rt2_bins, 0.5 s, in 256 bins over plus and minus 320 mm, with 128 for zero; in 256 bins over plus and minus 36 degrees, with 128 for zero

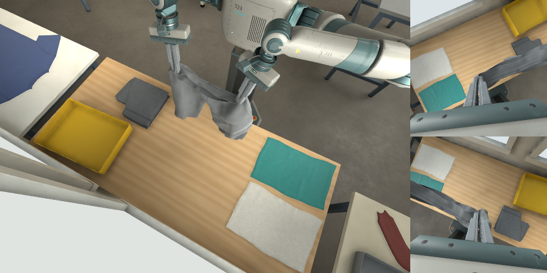R 499 -146 1331, 17 13 -98, 27 -96 -8, 5. L 501 133 1332, 18 -13 -97, -29 -95 8, 4. Base. Camera 939 215 1986, -34 -17 -92, -48 88 1

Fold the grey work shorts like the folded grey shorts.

0 102 127 127 121 125 156 255 102 130 126 135 125 99 251 128 128 128
